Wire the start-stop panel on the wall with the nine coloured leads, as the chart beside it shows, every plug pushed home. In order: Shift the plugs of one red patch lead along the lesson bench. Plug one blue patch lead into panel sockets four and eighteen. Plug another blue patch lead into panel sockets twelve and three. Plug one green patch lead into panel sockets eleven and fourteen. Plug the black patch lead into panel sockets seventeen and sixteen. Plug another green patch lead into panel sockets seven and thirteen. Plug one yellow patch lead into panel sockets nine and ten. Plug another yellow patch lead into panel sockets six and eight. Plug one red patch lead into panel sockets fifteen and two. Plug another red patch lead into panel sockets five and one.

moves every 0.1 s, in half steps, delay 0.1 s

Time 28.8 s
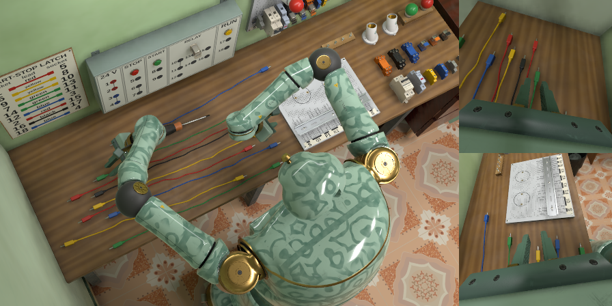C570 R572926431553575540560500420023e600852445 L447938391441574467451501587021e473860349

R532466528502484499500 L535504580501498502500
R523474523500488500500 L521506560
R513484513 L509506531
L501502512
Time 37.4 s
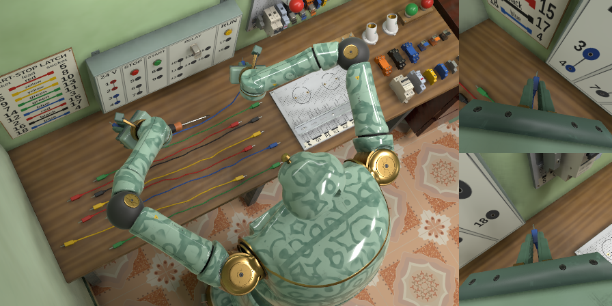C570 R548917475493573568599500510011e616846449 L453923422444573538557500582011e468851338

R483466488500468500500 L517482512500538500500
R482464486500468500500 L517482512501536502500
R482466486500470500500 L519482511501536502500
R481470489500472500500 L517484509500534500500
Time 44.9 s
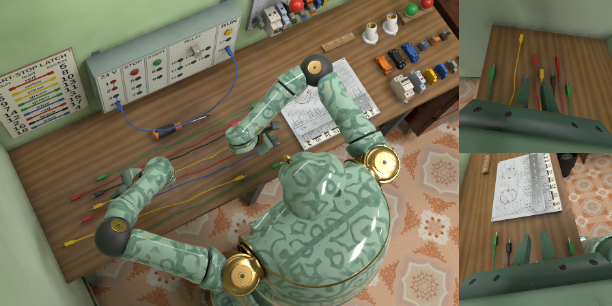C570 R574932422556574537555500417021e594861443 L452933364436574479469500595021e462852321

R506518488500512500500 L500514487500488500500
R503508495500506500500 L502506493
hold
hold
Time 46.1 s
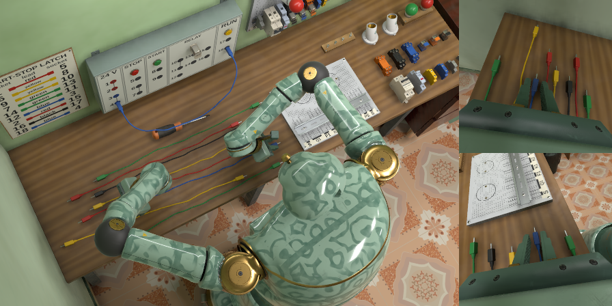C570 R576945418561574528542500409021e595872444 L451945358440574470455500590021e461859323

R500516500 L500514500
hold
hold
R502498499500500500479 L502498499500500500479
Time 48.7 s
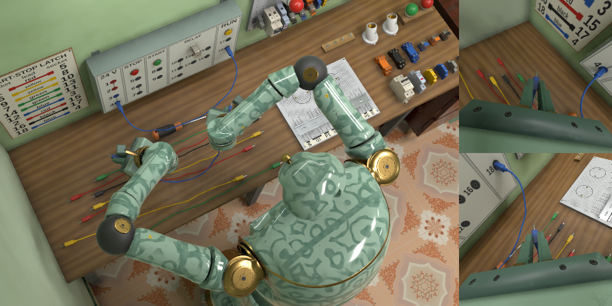C570 R536914434514574566598500479011e584841431 L454916396438574527540500592011e464843321

R435484533501462502500 L511470560501538502500
R434492536501460502500 L510474561500538500500
R436502538500460500500e507522515 L511476563500536500500
R436508538500460500500e506528518 L511476563501536502500
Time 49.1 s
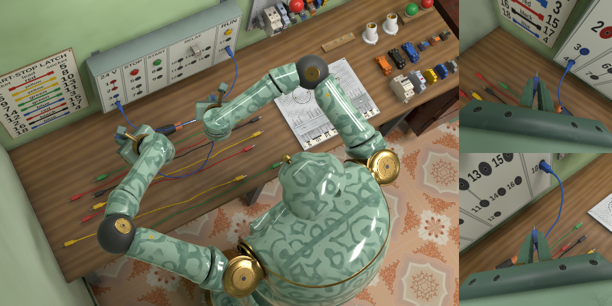C570 R523911440498573568600500504011e585840431 L456911407446573541560500580011e465842321

R438514538501460502500e508532519 L510478561503536500500
R442520536501462502500 L507482561502536499500
R447522536500464500500 L506482559500534500500
R459520532500468500500 L503488549501528502500
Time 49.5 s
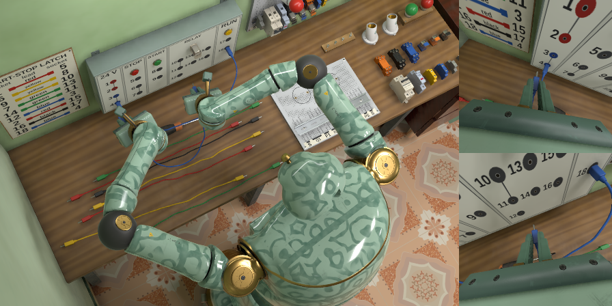C570 R508914449477573564594499534011e586846435 L458906422460573555581500559011e465843324

R471516525498476501500 L500492536501522502500
R484508512500488503500 L500496520
R494502505 L501498507500504500500
R500500500500498500500
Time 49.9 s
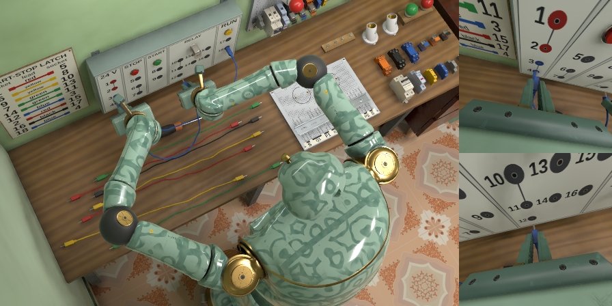C570 R503917454468573560588500547011e587851437 L458905429467573560588500548011e465844327

hold
L502498499
hold
hold
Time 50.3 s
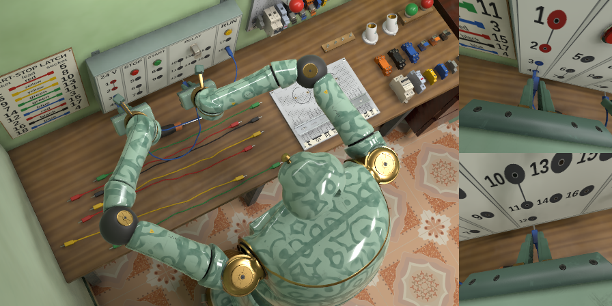C570 R503917454467573560588500548011e588851437 L458905429467573560588500548011e465845327

hold
hold
hold
hold
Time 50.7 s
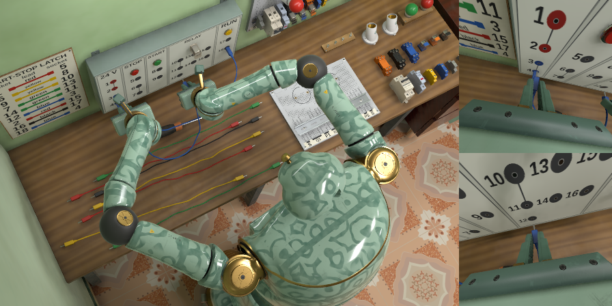C570 R503917454467573560588500548011e588851437 L458905429467573560588500548011e465844327

hold
R495500504 L495498509
R490500510 L492496519
R490500516 L490498520
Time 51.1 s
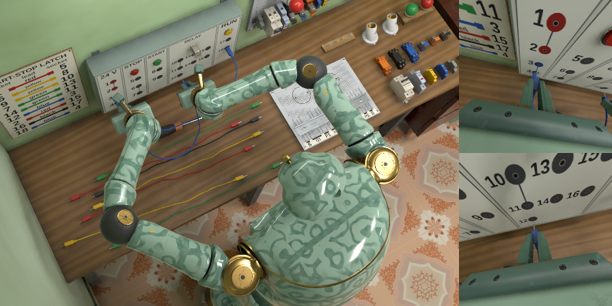C570 R502917454467573560588500548011e587852437 L457905430467573560588500548011e465845328

R492498516 L491498517
R494498515 L491498515
R493498513 L493498513
hold
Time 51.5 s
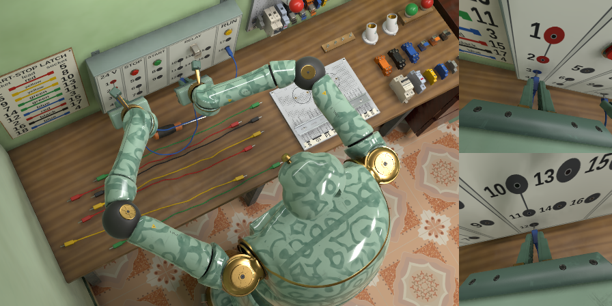C570 R501917457468573560588500548011e587853437 L455905433467573560588500548011e466845331

R497500505 L498498507
hold
hold
R493500511501500502500 L493500511503502500500
R490500520 L489500519504502502500
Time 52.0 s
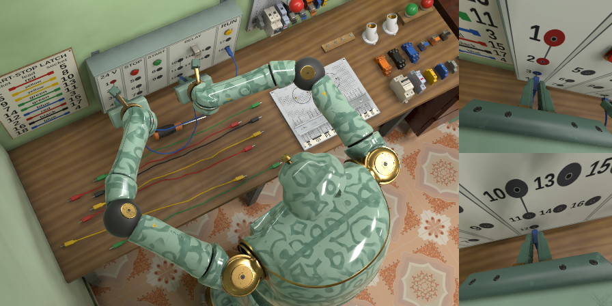C570 R500917458468573560588500547011e586853437 L455905434467574559587500548011e467846332

R487500525504498502500 L486502524
R486502531 L484502528505500503500
R488502527
R489502524
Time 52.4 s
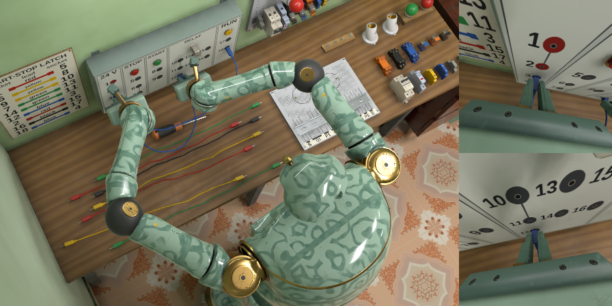C570 R499917460468573560588500548011e586855436 L454905436467573560588500548011e467847334

hold
hold
R494502512 L493502508
R501502502505500503510 L499502498504500502510
R503502500 L500502497
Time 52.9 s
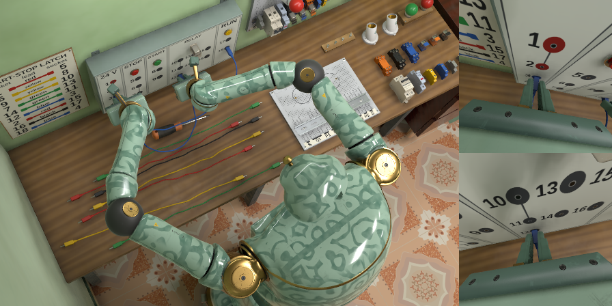C570 R499917460468573560588500548011e586855437 L454905436467573561588500548011e467847334

hold
hold
R503494495 L502496496
R509484485501502502500 L506488488
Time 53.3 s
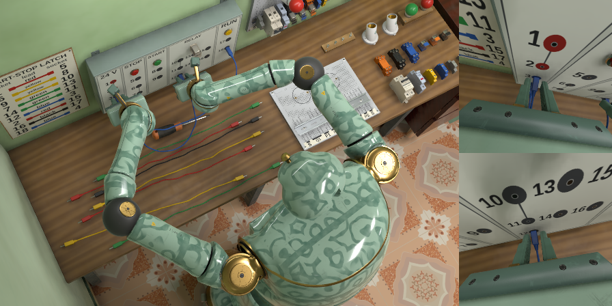C570 R500917461467572561588500548021e586854437 L454906436467572561588500548021e466847333

R519470472501504502500 L511474476500498500500
R540462461500516500500 L511466459500490500500
R559464456498528501500 L505466445500480500500
R569474458498534501500 L495476435499474498500
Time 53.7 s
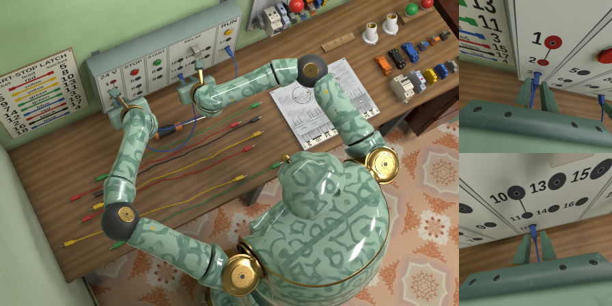C570 R504912455470572563590500544021e588848437 L455901431465572561586500550021e466844328

R574480462499538498500e507468492 L487486431499470498511
R577484465499538498500e505474493 L481502434499468498500
R578488467499538498503e507474492 L481518436499468498500
R579494468497538500500 L480532439497468500500
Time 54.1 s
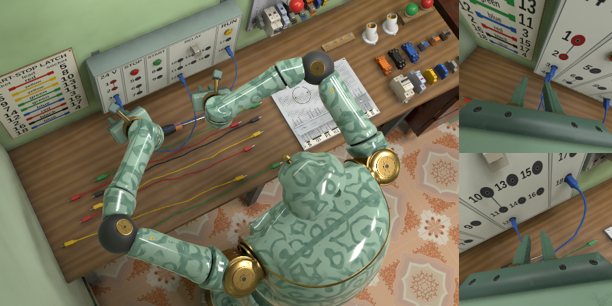C570 R517908448484572567597501523021e590841435 L454898419456572553576499564032e465839320

R581502470497540500503 L482544445497468500500
R581506474499540498500 L483546450499468498500
R583516476499538498500 L489552450499470498500
R577528485499538498500 L489554453499470498500
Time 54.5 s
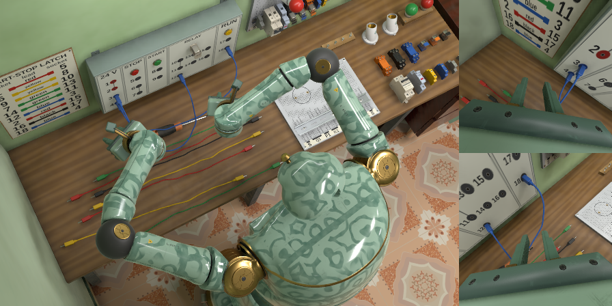C570 R533908442502573568600501496027e592837435 L449905407445573541560499580032e464841318

R573540493499538498500 L488556456500468500500
R565552502499538498500 L488556456500468500500
R559558510498538501500 L489556457499468498500
R551562516498538501500 L491558456499470498500
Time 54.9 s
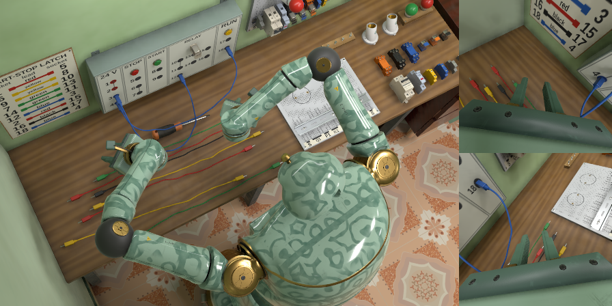C570 R549914440520573565595501470027e593840437 L447917398438573528540499592032e463845320

R546564520499538498500 L491556459497470500500
R541562523499536498500e509556521 L490554462497470500500
R538560526500534500500e514556522 L491552466499472498500
R529550523498528501500 L491544476500478500500
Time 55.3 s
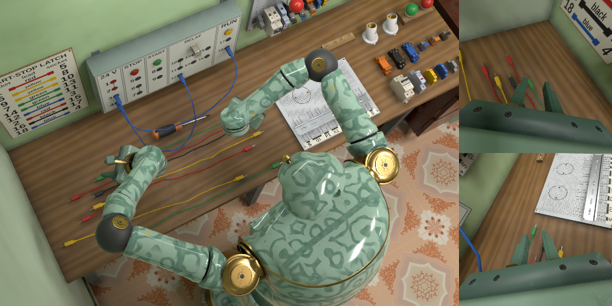C570 R559927444537574556584500445027e595851442 L444929389434574513519500598032e463851324

R518538519500522500500 L493532485500484500500
R508520514500512500500 L497518492500490500500
R504508505 L499506496
hold
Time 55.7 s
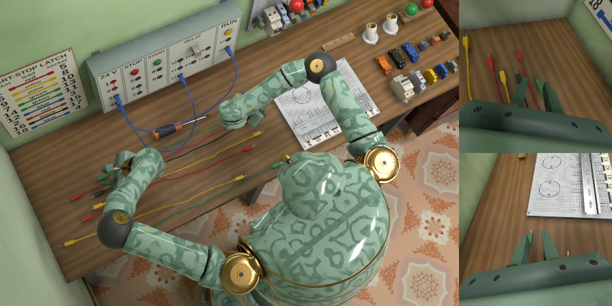C570 R564937449547574548571500430027e596858444 L443938384433574502504500600032e463855327

hold
hold
R496512511500498500500 L495512509500502500500
R490526520500494500500 L488526517500506500500
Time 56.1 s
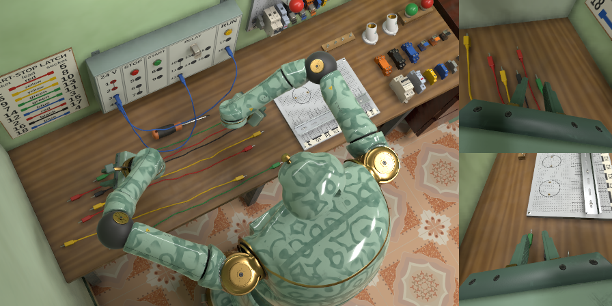C570 R564938449547574548571500430027e597859444 L443938384433574502503500600032e463855327

R489536524500492500500 L485536520500508500500
R489536519 L487536515500506500500
R495532509501496502500 L495532509
R500528503 L498526504
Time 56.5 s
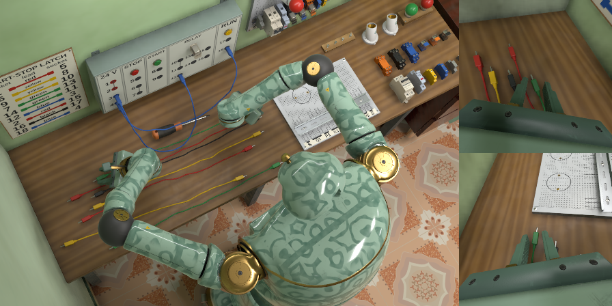C570 R562944454545574549574500433027e595863444 L440945388433574504507501600032e463860329

R501518502 L500516500
hold
L502500499
R502498499500500500473 L502500499500500500468
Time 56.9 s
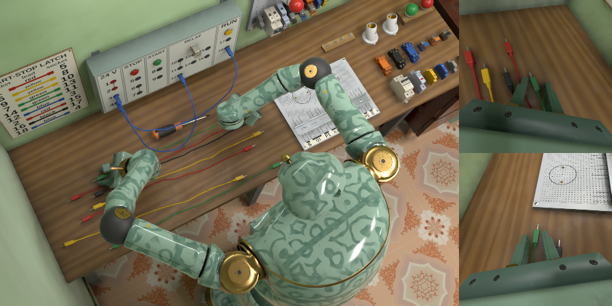C570 R562949454544574550575500433027e595866444 L439948388433574505507500600032e463863331

L502500499
hold
L498500497500500500500
hold
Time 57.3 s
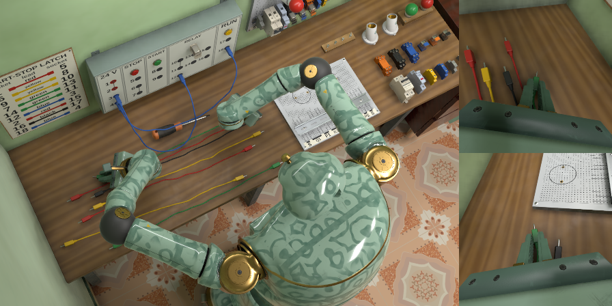C570 R561948454544574550575500434011e595866444 L440948389433574505508500600011e463863331

hold
hold
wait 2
R507478492 L503478488
R514458479 L510458474
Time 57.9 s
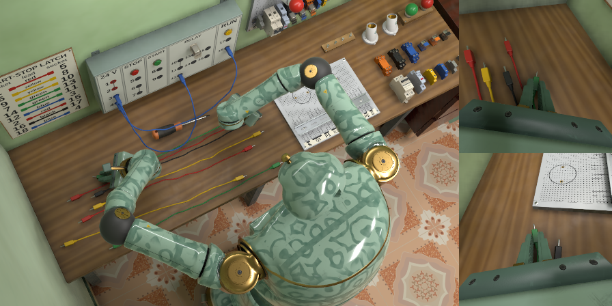C570 R561948454544574550575500434011e595866444 L440948388433574505508500600011e463863330

R529458449 L525456445
R543470425e511482504 L543468418
R546472416499496498500 L554468417
R539466426499490498500 L559458439500502500500
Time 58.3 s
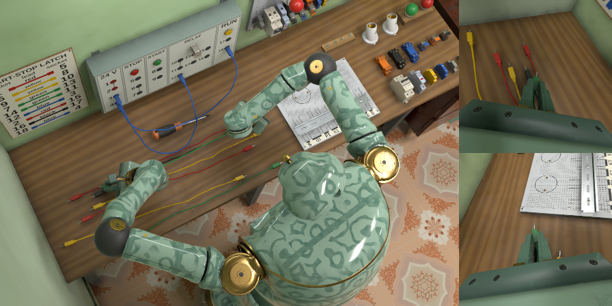C570 R566941445544574550575501434011e597860445 L445941379433574506508500600011e461856322

R521456458500478497500 L562446492500510500500
R499448493502468499500 L565436541498520501500
R486444514500464500500 L567434572498530501500
R483446521500462500500 L566438581500534500500
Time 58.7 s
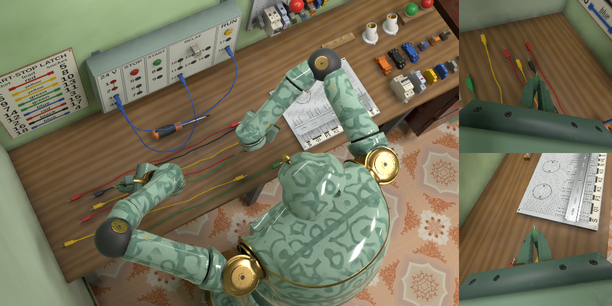C570 R570931436534574558586500449011e598853444 L459929377434574512518500598011e462848320

R480448520500462500500 L565444583501536502500
R479450524500462500500 L565448586501538502500
R475452530500462500500 L566454591500538500500
R472454529502462499500e537468502 L566458593502538499500
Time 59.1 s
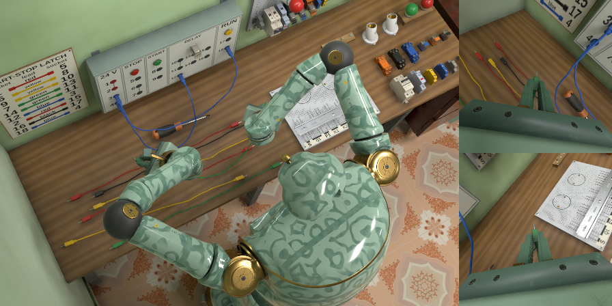C570 R566921441517574565597500474011e604842443 L473918395439574529543501590011e468841330

R469456529502462499500 L565464596502538499500
R468456528501462502500 L563470596503538500500
R468456528501462502500 L561474600501536502500
R468458528500462500500 L562478601501538502500
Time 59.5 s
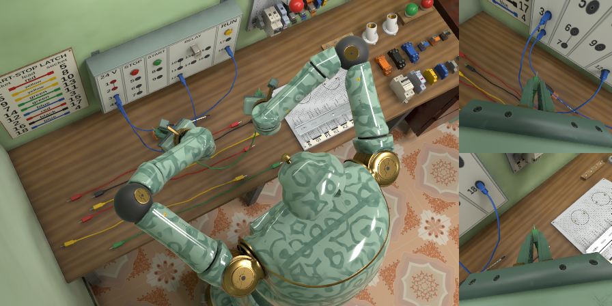C570 R559912447499573568600500502011e612835444 L486911416449573544566500575011e473838339

R465458527500462500500 L559480601502538499500
R465458527501464502500 L556482601502536499500
R465460527501464502500 L553482603502532499500
R468464528500464500500 L549482601503526500500
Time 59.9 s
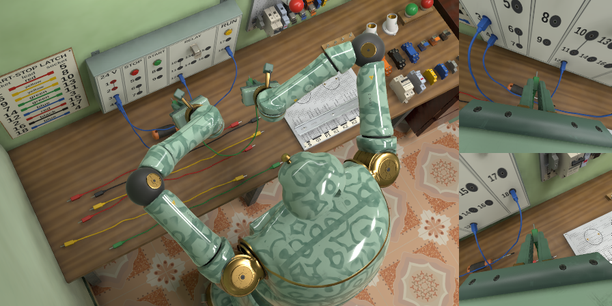C570 R552903453481573566596500528011e622832445 L498907437462574556583500556011e480840350

R473470524500470500500 L535488584501516502500
R479480519500478500500 L521494562
R487490510501486502500 L508498537
R495496504 L501498514502500499500
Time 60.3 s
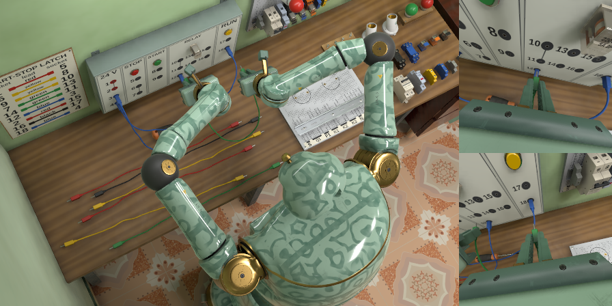C570 R546898458469573561589500546011e629833446 L505905453467573560588501548011e488843360

hold
L499500498
hold
hold
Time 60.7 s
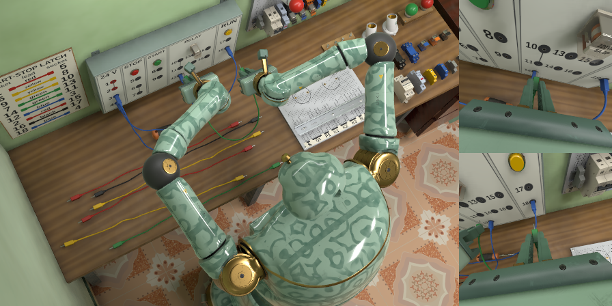C570 R546897458467573560588500548011e630833446 L505905454467573560588500548011e489844361

hold
hold
hold
hold
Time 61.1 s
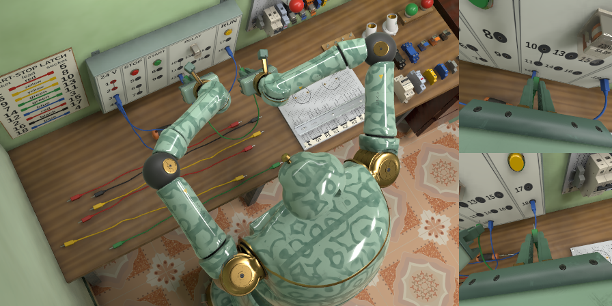C570 R546897458467573560588500548011e630833446 L505905454467573560588500548011e489844361

L495498507
L488498514
L486498518
L491498517
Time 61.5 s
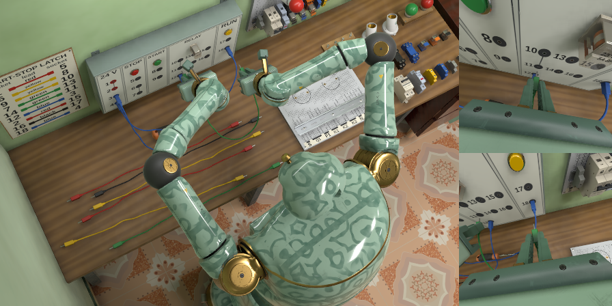C570 R546897458467573560588500548011e630833446 L504905456467573560588500548011e489845362

L492498516
L493498513
hold
hold
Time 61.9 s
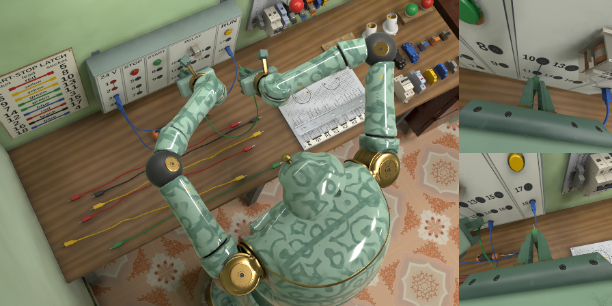C570 R546897458467573560588500548011e630833446 L502905459468573560588500548011e490846363

hold
L491500512502500503500
L488500520504500502500
L484502522504500502500
R498500501 L483502526
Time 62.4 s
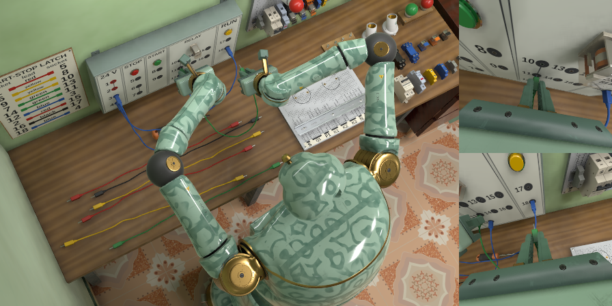C570 R546897458467573560588500548011e630833446 L502905461467573560588500548011e491847364

L483502524
hold
hold
hold
L493502508
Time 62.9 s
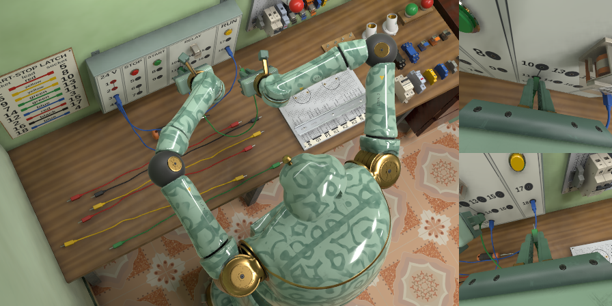C570 R546897457467572561588500548011e630833446 L501905462468573560588500547011e492848364

L497502500505500503510
L499502496504500502509
hold
R502498496500500500500 L502496496
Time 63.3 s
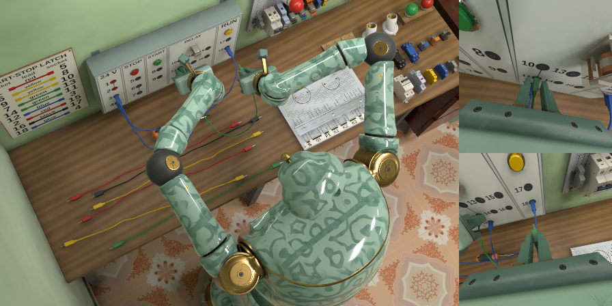C570 R546898459467573560588500548011e630833446 L501906462467572561588500547020e491847364

L502494496
R500500500 L508482484
R497498500 L514466466e486474478
R484500492 L516458436500500500503
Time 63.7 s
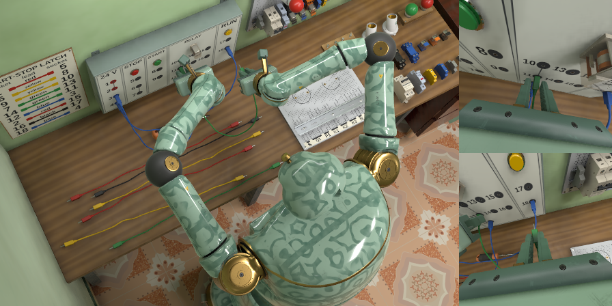C570 R546898458467573560588500548011e630833446 L501904460467572561588500547020e490846363

R465504487 L510456413
R441508480 L492464402
R424508478 L472470403
R416510474 L450480410
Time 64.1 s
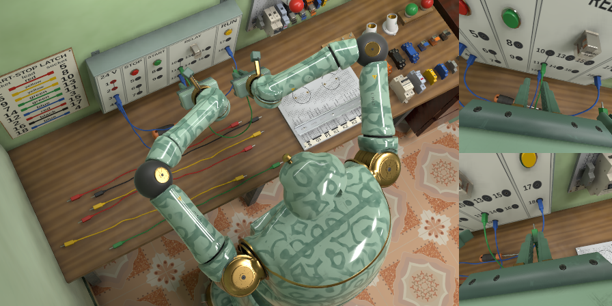C570 R539899456467573560588500548011e622833445 L503896444467571562588500547023e483837352

R415512475 L435486424
R418514493 L439492441
R427520514 L455496459
R451520528 L477498480
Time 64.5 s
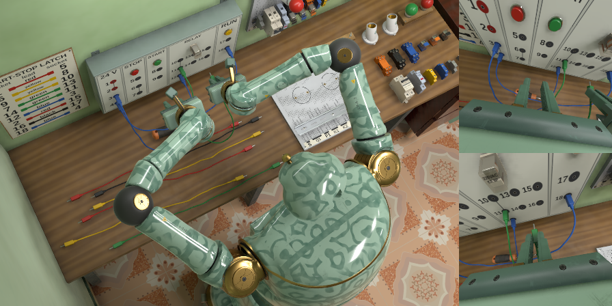C570 R522901452468573560588500547011e604836441 L491893428467572562588500547023e473834335

R473514534 L492498493
R491506525
R497502510
hold
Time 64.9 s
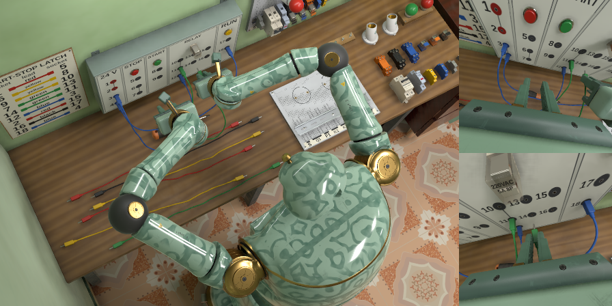C570 R514905457467573560588500548011e599840441 L488893426467572561588500547023e471835332

R500498500
hold
hold
hold
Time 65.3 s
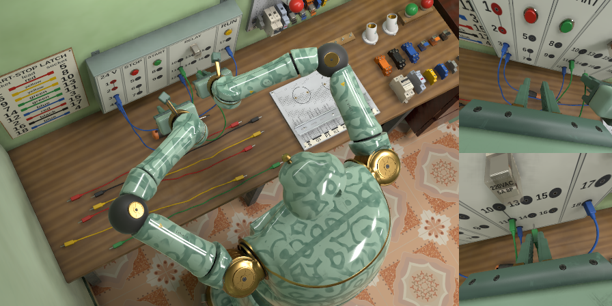C570 R514905458467573560588500548011e599840441 L488893426467572561588500547023e471834332

hold
hold
hold
R496498511
